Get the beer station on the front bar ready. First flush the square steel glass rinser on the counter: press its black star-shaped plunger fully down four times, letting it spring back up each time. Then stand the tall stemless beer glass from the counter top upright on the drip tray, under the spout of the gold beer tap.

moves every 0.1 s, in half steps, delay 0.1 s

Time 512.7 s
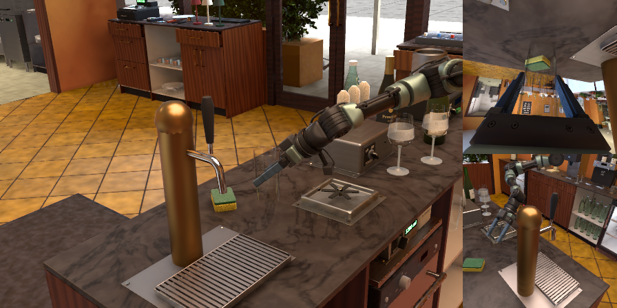C522 R513636545434567534455500411063e625578551

hold
hold
R496498485500496500500
R488498465500494500500
R477500435500488500500
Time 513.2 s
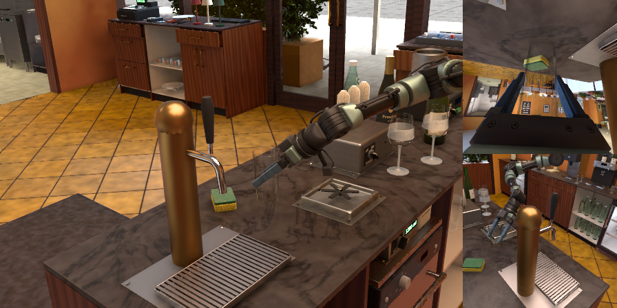C522 R513636544433567533456500410063e624578551

R467500414500484500500e456508489
R465498403499482502500e447506485
R463498399499480502500e445508481
R462498396500480500500e440506478
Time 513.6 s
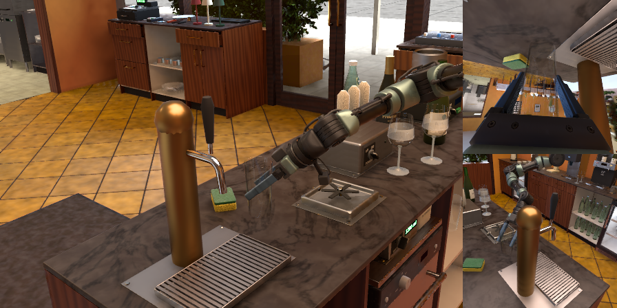C522 R506636527430567525466500406063e614580548

R463498399500480500500e439508472
R463498399500480500500e440506471
R464498397500480500500e441504466
R464496397499480502500e440502464
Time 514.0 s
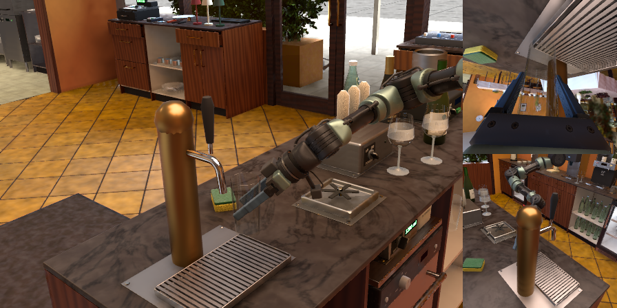C522 R496636501427567513483500401063e597582540

R464498400499480502500e442502460
R466500406500482500500e445502457
R470504416500484500500e454502458
R483514447500490500500e473506472
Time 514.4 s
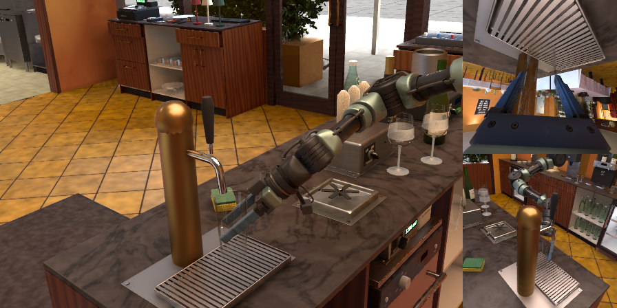C522 R488637479426567502497500400063e585583531

R495520479e493510485
R499520497e502510494
R502514501e504506501
R502506501
